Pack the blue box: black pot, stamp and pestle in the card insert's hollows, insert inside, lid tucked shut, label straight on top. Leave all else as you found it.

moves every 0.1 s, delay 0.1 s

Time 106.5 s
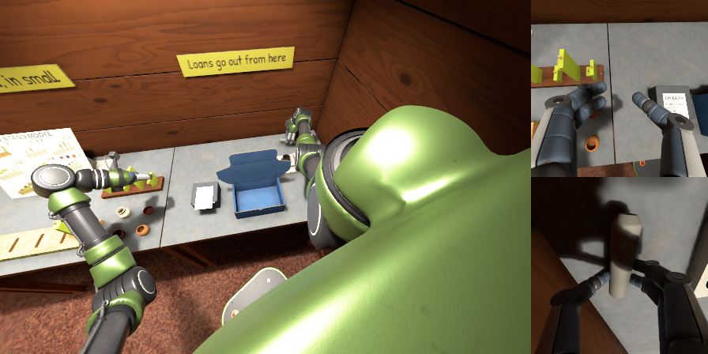C555 R534692455479598498507500400024t500480645i512523646m488519647e539620353 L381641349498579561600500503035t500527645i512474647m488474647e412636253 E459555

R503480489501496501500
R505479482501494501500
R506476471500492501500
R507474458500490501500
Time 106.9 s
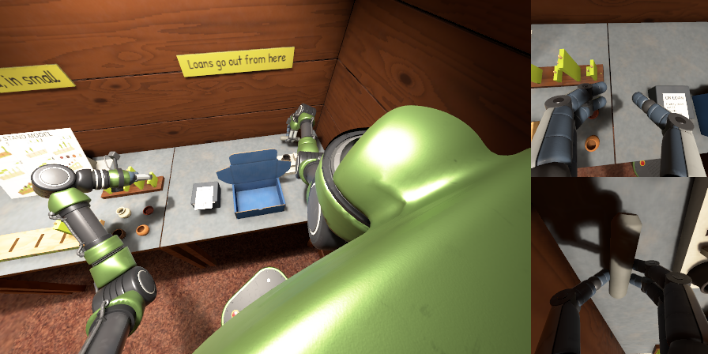C555 R535686451478598498513501401024t500480645i512523646m488519647e540626349 L381641349498579561600500503035t500527645i512474647m488474647e412636253 E459555

R509475447500489500500
R510479439500489500500
R509484435499490500500
R509490434499490500500
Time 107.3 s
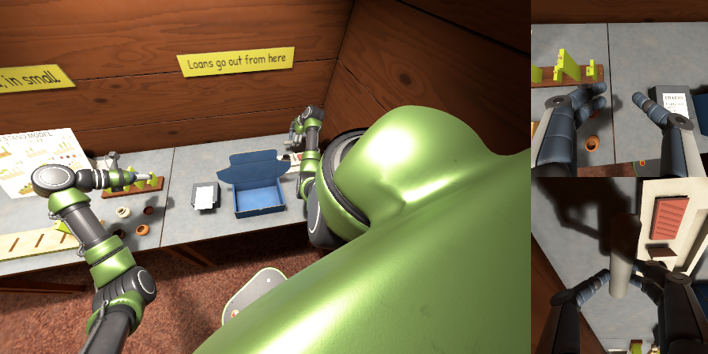C555 R538678432478598496525502403024t500480645i512523646m488519647e541639335 L381640349498579561600500503035t500527645i512474647m488474647e412636253 E459555

R508498435499490499500
R508505439499490499500
R506510449499492500500
R505512462499494500500
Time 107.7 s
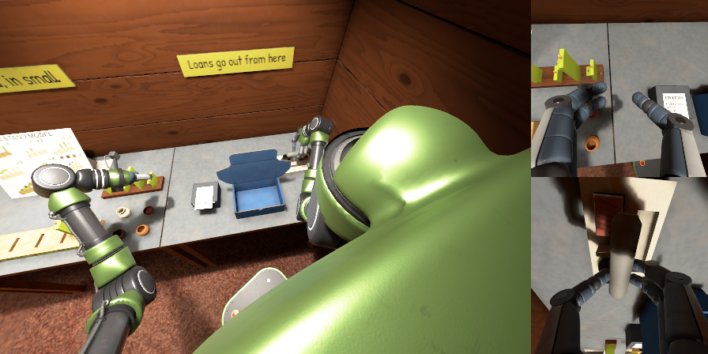C555 R541678410480598494537501407024t500480645i512523646m488519647e541649318 L381641349498579561600500503035t500527645i512474647m488474647e412636254 E459555

R503509478
R501504490
hold
hold
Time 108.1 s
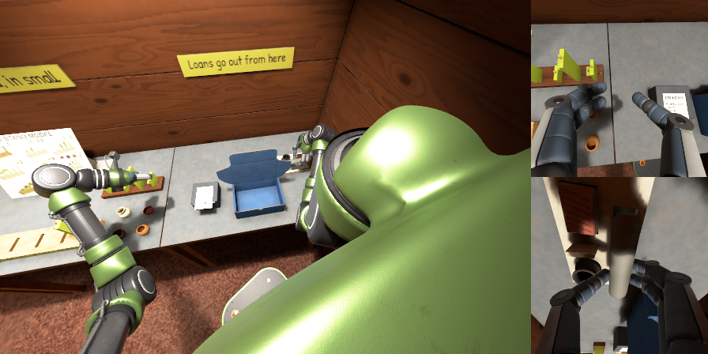C555 R542681403480598492540501408024t500480645i512523646m488519647e541652311 L381641349498579561600500503035t500527645i512474647m488474647e412636254 E459555

hold
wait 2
R500504499
R500511499500501499500
R500519498
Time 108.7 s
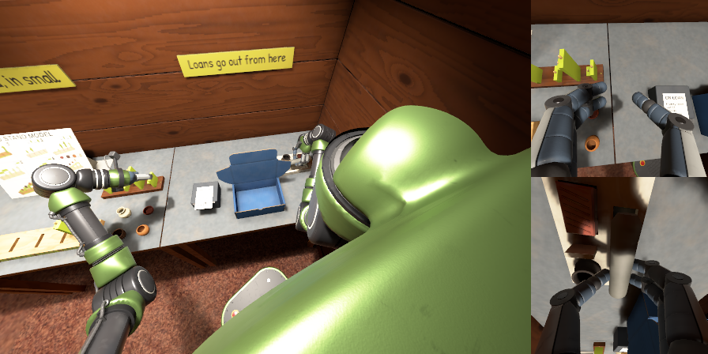C555 R542682403480598492540500408024t500480645i512523646m488519647e541652311 L381641349498579561600500503035t500527645i512474647m488474647e412636254 E459555

R501522498500501499500
R500518498
R500512499
R500505499
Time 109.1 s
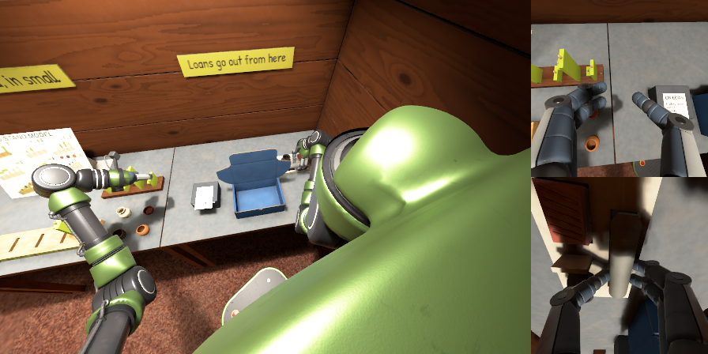C555 R542689402481598491539500408024t500480645i512523646m488519647e540653309 L381641349498579561600500503035t500527645i512474647m488474647e412636254 E459555

hold
R500501499
Rt500519492m500481492
hold
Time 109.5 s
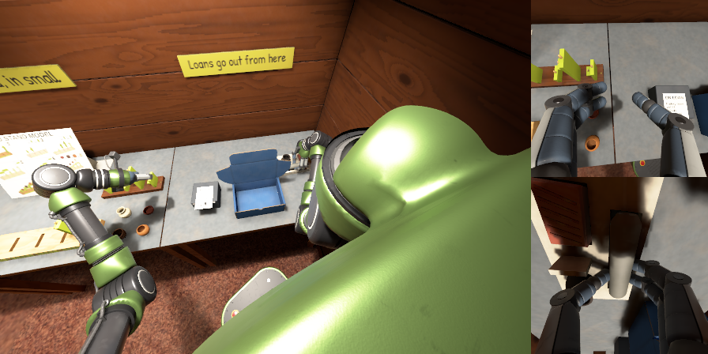C555 R542690403481598492539500408024t500480645i512523646m488519647e540653309 L381641349498579561600500503035t500527645i512474647m488474647e412636254 E459555

R500501499t500514495i500487496m500485494
Rt500505499i500496499m500495499
Rt500499500i500501500m500501500
Rt500499500i500502500m500503500
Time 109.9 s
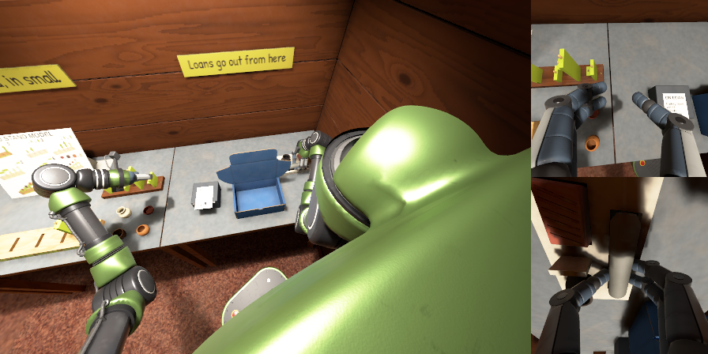C555 R542690403482598492539499408026t500478645i512523646m488519647e540653309 L381641349498579561600500503035t500527645i512474647m488474647e412636254 E459555

R500501499t500498499i500504500m500504500
hold
Rt500498500i500504501
Ri500504501
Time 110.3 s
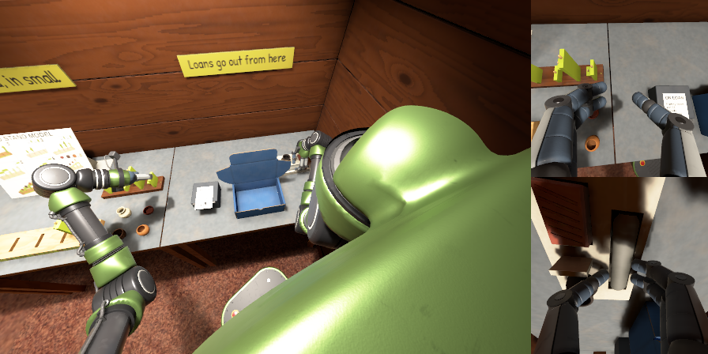C555 R542690403481598492539500408031t500476644i512524645m488523647e540653309 L381641349498579561600500503035t500527645i512474647m488474647e412636254 E459555

R500500498i500505501
R500496498i500505502
R500491498i500506502
R500485498
R499481499501499500500t500499500i500498500m500503500
